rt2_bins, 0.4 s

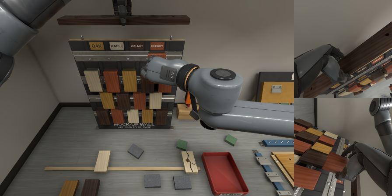R 543 -29 458, 97 4 -25, 0 99 16, 33, tips 16 11 124, 26 77 125, 6 45 64, -14 43 56. L 661 73 579, 0 0 -100, -100 0 0, 52, tips 17 -11 123, 27 -80 125, 6 -80 125, -16 -80 121. Base. Head 0 40. Camera 135 0 673, 77 0 -64, 0 -100 0

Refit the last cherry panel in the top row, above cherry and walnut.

0 168 122 144 125 113 121 208 128 128 128 128 128 128 128 128 128 128 128 128 128 128 128 128 128 128 156 128 128 128 128 128 128 128 128 128 128 128 128 128 128 128 128 128
